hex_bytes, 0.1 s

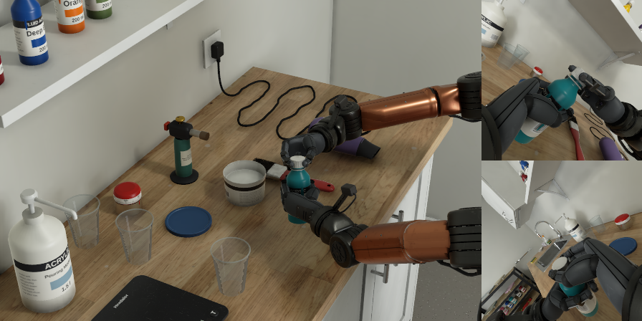R 95 880 1345, -5 -2 -100, -100 6 5, 8, tips 13 24 104, 13 52 104, 5 38 55, -8 34 50. L 103 938 1370, 9 -3 100, 100 0 -9, 11, tips 13 -27 102, 18 -55 104, 3 -46 104, -10 -47 99. Camera 1085, -1 54 84, 100 2 0

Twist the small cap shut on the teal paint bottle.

7FD8067FD717807831FFF8008008008008008008008057ED80080D7F2800800800800800800FEE800800800800800800800800800800800800
